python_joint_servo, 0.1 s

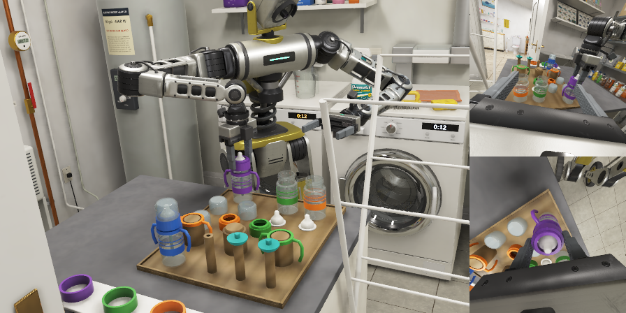R joints 102 71 -111 135 -94 80 -137, 305 -253 133, 0 0 -100, -35 94 0, 57. L joints 38 50 -70 123 -2 3 -126, 376 -17 196, 35 -94 0, -94 -35 0, 110. Torso joints 472. Base. Camera 1519 -789 655, -86 37 -36, 42 91 -8
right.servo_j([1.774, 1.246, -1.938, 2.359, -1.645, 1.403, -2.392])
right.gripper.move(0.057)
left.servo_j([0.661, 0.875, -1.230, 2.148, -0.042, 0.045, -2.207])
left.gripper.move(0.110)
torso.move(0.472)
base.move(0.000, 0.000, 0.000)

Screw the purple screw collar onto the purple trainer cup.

right.servo_j([1.746, 1.246, -1.916, 2.360, -1.664, 1.413, -1.976])
right.gripper.move(0.047)
left.servo_j([0.663, 0.874, -1.231, 2.147, -0.042, 0.044, -2.206])
